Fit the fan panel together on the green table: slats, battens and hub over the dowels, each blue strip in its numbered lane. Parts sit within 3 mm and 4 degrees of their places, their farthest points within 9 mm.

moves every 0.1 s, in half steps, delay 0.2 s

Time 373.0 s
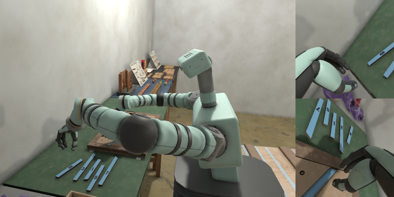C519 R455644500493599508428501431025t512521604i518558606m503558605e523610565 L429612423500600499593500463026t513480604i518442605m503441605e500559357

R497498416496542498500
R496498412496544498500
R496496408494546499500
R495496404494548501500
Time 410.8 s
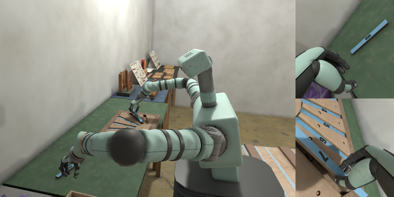C519 R481645597492599515412500453013t513527604i517552605m503553605e575587591 L429644423500600500593500463026t513479604i518441605m503441605e493570360

R502496498500498498500
R502496496498498498500
R501502494
R504506496
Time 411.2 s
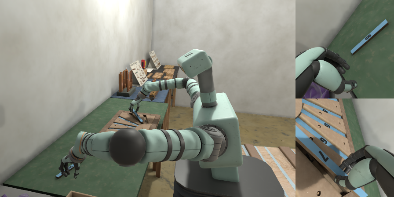C519 R482645597493599515412501452013t513527604i517552605m503553605e575587591 L429644423500600500593500463026t513479604i518441605m503441605e493570360

R506510495
R505512493
R505516491
R505516491
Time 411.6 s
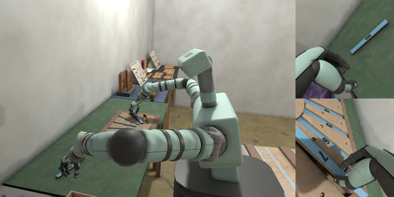C519 R482648596493599514412500452013t513527604i517552605m503553605e575587591 L429644423500600500593500463026t513479604i518441605m503441605e493570360

R505512491
R507508491
R505502493
hold
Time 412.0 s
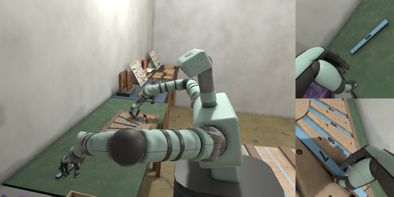C519 R483652595493599514412500452013t513527604i517552605m503553605e575589591 L429644423500600500593500463026t513479604i518441605m503441605e493570360

hold
R502496498
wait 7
Rt501508498i500494498
R502498496t500502500i500498500m500499500
Rt500499500i500501500m500501500
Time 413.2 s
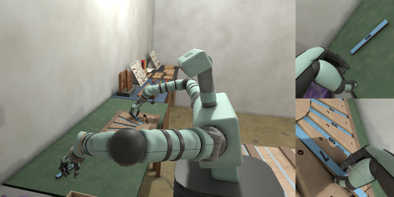C519 R483652594493599514412500452013t512527604i517552605m503553605e575589591 L429644423500600500593500463026t513479604i518441605m503441605e493570360

Rt500499500i500502500m500502500
Rt500499500i500503500m500503500
Rt500499499i500503500m500503500
Rt501497499i500505500m500503500
hold
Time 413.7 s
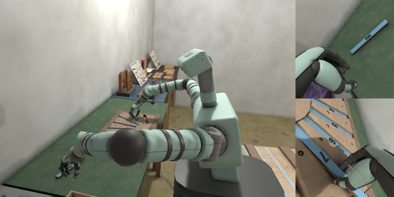C519 R483652594493599514412500452017t512524605i517553605m503554605e575589591 L429644423500600500593500463026t513479604i518441605m503441605e493570360

Rt500498500i500505500
hold
Ri500503501
hold
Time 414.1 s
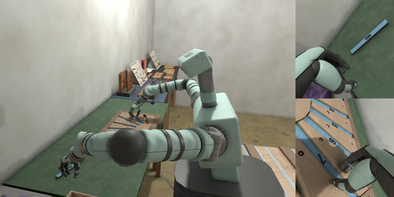C519 R483652594493599514412500452023t513522604i517557605m503557605e575589591 L429644423500600500593500463026t513479604i518441605m503441605e493570360

R502498498
hold
R502498498
hold
Ri500501500
hold
R502486498498500498500 L491496513500502500500
R502462498494500497500 L471496539500506500500
R500436500490500495500t500494500i501506500m500506500 L452498567500508500500
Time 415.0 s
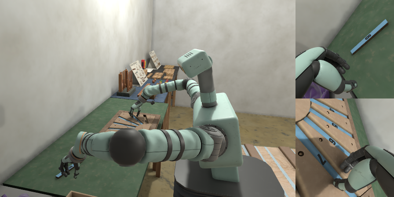C519 R483652594493599514412500452024t512521604i517558605m503557605e575589591 L429644423500600500593500462026t513480604i518441605m503441605e493570360

R500418502487500493500t500488500i501511500m500512500 L437500586500510502500
R502420502485500493500t500488500i501511500m500512500 L439504584500510502500
R502432500487500493500 L450512569500510502500
R502452498491500495500 L470514543
